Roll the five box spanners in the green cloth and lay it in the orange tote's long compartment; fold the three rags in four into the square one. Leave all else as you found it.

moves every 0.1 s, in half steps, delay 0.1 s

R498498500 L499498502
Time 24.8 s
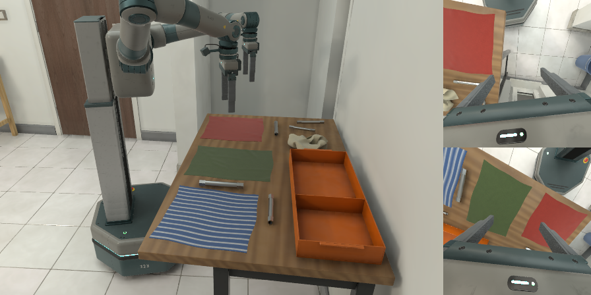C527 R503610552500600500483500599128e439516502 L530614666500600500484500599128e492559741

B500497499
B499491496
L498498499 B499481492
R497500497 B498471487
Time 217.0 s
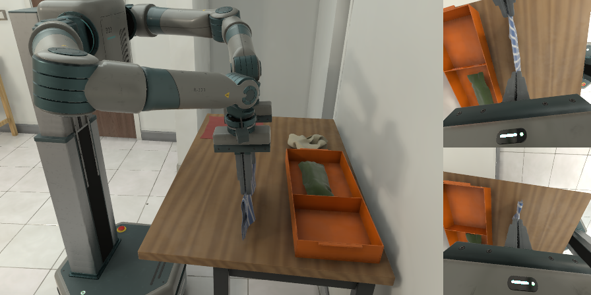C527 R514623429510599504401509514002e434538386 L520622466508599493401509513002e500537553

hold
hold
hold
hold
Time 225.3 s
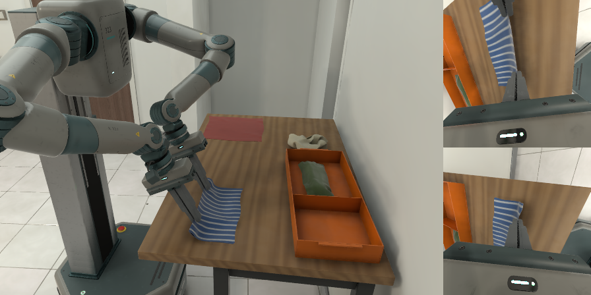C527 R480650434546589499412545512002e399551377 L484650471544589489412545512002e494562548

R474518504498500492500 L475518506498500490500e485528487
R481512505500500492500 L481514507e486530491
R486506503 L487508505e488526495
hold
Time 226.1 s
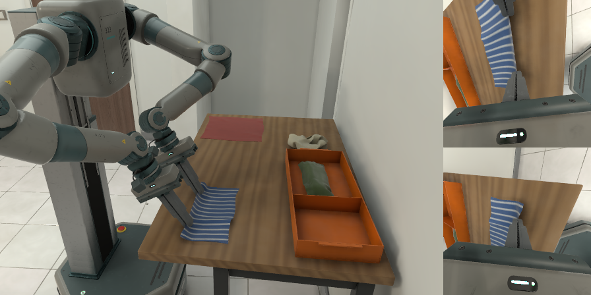C527 R475653434551586499414550512002e397552377 L480654471549587488414550512002e492567547

R499498502498500500512 L499498502500500500512
hold
hold
hold
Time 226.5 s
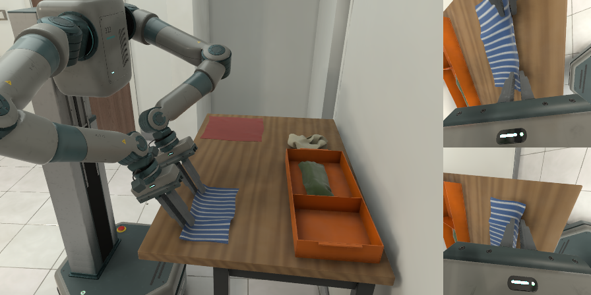C527 R475653434550586498414550512014e397552377 L480654471549587488414550512014e492567547

R499496502 L497496503
R494490501 L492490502
R486482503 L486482503
R478472503 L478470503502500500500
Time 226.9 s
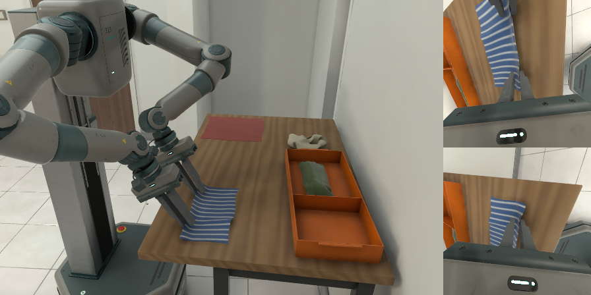C527 R475653434550586498414550512014e396552377 L480653472549587488414550512014e492567547

R472464505 L473462507
R479466505500504502500 L479460517500500502500
R489472507503508503500 L491462531501498506500
R502478508508514506500 L508460550500498510500
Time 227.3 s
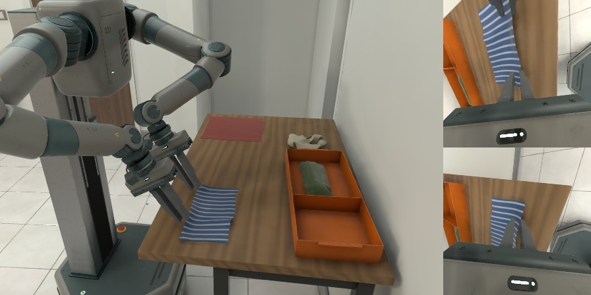C527 R471648435550587498414550513014e392550377 L476647473548587488414549512014e493564547

R510480508510520508500 L516454566502500516500
R513476509515526511500 L522450585502500518500
R514474509515530511500 L524448601503500520500
R514472509515532513500 L527456613505500519500
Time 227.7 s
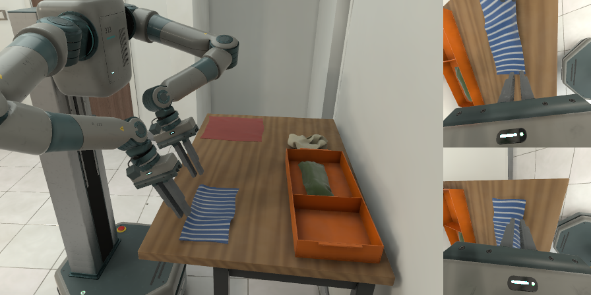C527 R473645436545589498414544527014e395549377 L480640485540591489410541512014e501559559

R515474511515534513530 L529468623504500518522
R515476511515534513500 L530480626504500516500
R515480513515534513500 L531490630501500514500
R514486515513534511500 L532494632501500514500
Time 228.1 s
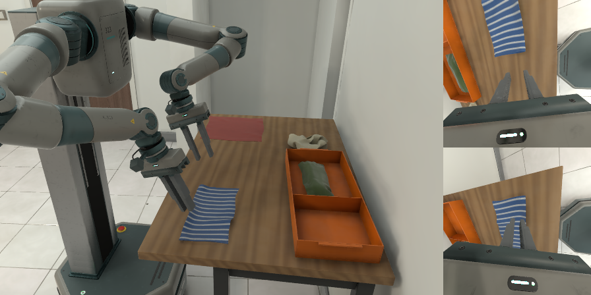C527 R476641437538592498418535546014e399549377 L485636504532594490406533513036e508555580

R514492517513536511500 L532494632503498514500
R514496517513536511500e549502507 L530496633503498514500e511480648
R514498515513536511500e549500509 L529496631503500514500e502476647
R512500518513536511500 L531496630503500514500e495476653
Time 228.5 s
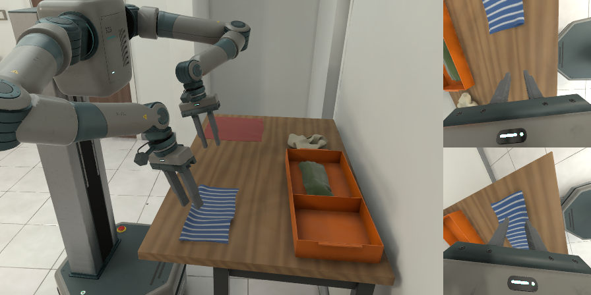C527 R478640439532595498427526563044e406549378 L490636524525596491404526513036e511553604

R512502518511536512500 L532496632503500514500e487472651
R512502518511536512500 L532494632503500512500
R514502517509536512500 L530496633503500512500
R514502517509538512500 L530494633501500512500
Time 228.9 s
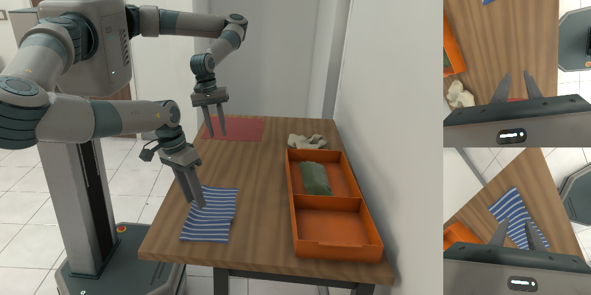C527 R481641442526597499440517578044e412550379 L495635544518598492403519514036e508549628

R514502517509538512500 L532496632501500514500
R512502518509538512500 L532496632501498514500e443474641
R512502518509538512500 L531496630503498514500e440472629
R512502518507536513500 L529496631503500512500e435472623
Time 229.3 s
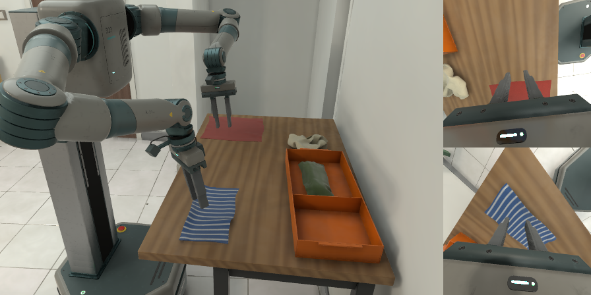C527 R483642444519598499456509589044e419551381 L500635565511599493402512513036e500545651

R514502517507536511500 L530496633503500512500e429474618
R515500519505536511500 L530496633501500512500
R512500518505538511500 L532496632503500512500
R512500518505538511500 L530500633503500512500
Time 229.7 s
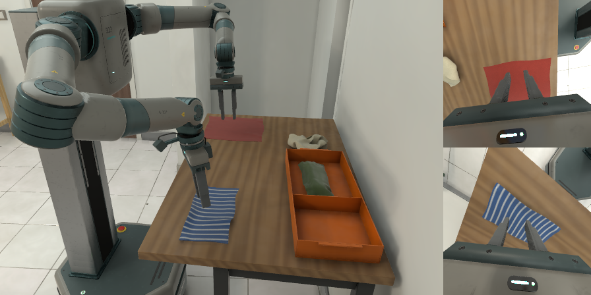C527 R485642447512599499474504597044e425552384 L505634585504600494401505514036e488542669

R512502518505538511500 L528504633502500510500
R514502517503538512500 L524510634e422496578
R514502515503538512500 L519514633501500504500e423496572
R512502516503534512500 L516516628
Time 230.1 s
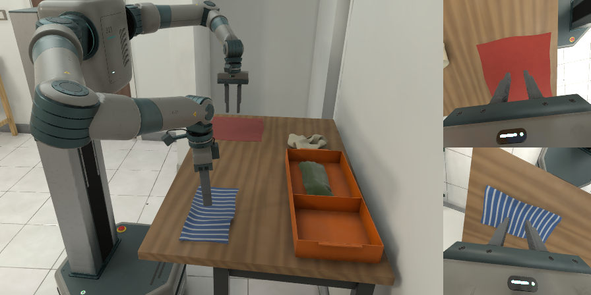C527 R488643449506600500495501600044e431553386 L510636606500600495401500514036e476541682

R511502514503532512500 L514518618
R509500512502526508500 L511514596
R508500508499520506500e526500512 L507512574
R503500505499514504500e518496508 L505506546
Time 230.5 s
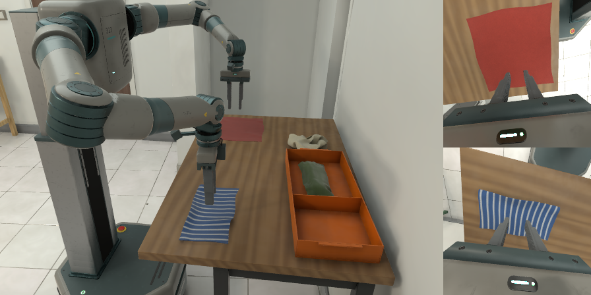C527 R490643451500600500510500599044e435554388 L512638622499600494401500514036e466541690

hold
L500500508
R498498499500500500500
hold
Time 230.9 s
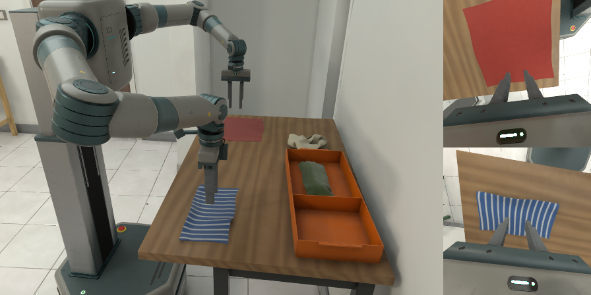C527 R490643451499600500514500599044e437554389 L513639625499600495401500514036e464542691

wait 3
R498500499
L499498496
hold
R498500499
hold
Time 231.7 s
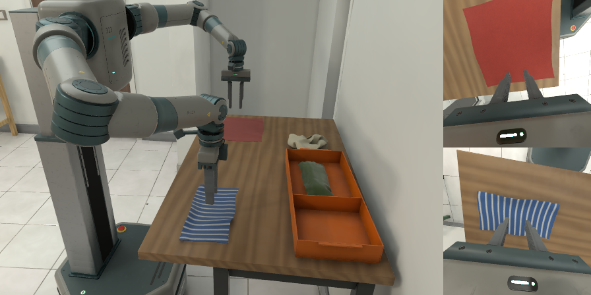C527 R490643451499600500513500599044e436554389 L513639625499600495401500514036e464542691

hold
R500514500
R500528500500498498500
R500542502
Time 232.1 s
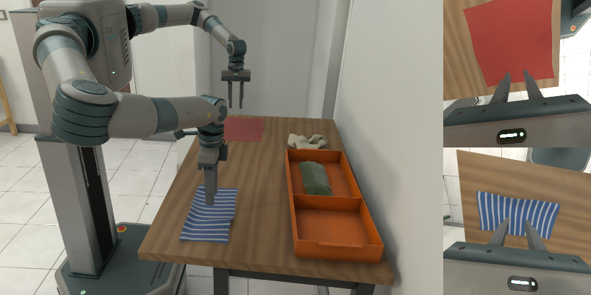C527 R490645451499600500513500599044e437555389 L513639625499600495401500514036e464542691

R499546502501496498500
R499544502
R498538500500496500500
R499528502
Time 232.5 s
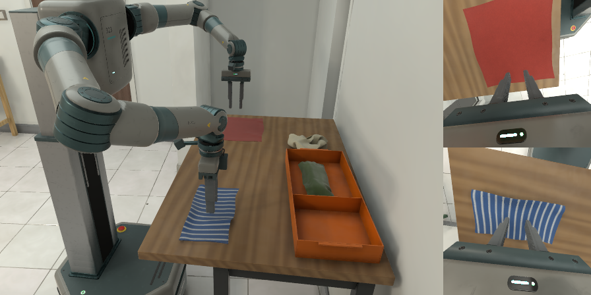C527 R490652451500600500511500599044e437558390 L513639625499600495401500514036e464542691

R500518500
hold
hold
R498500500
